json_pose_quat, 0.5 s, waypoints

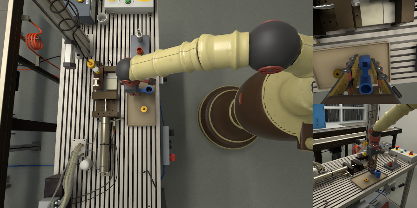R 736 50 54, 1 -1 -100, 8 -100 1, 28. Camera 610 251 985, 2 -15 -99, -99 -14 0
{"arm": {"position": [0.736, 0.050, 0.054], "rotation": [0.004, 0.999, 0.040, 0.004], "gripper": 0.028}}

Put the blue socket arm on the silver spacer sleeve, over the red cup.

{"arm": {"position": [0.751, -0.059, 0.143], "rotation": [-0.002, 0.967, -0.255, 0.005], "gripper": 0.000}}
